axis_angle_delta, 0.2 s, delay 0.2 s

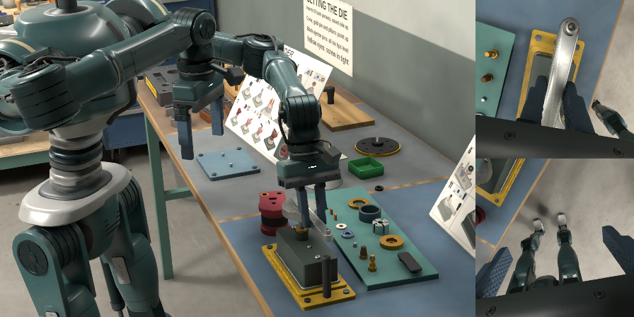R 392 -140 328, 0 0 -100, 0 -100 0, 110. L 566 -45 147, 16 -18 -97, -75 -66 0, 22. Base. Camera 1011 -1272 832, -40 83 -39, 91 41 -6

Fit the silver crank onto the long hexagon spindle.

right position: 0.0 0.0 0.0
left position: 0.1 0.0 -1.1; rotation: -0.09 -1.00 -0.01 0.5; gripper: 0.1
base: 0.0 0.0 0.0
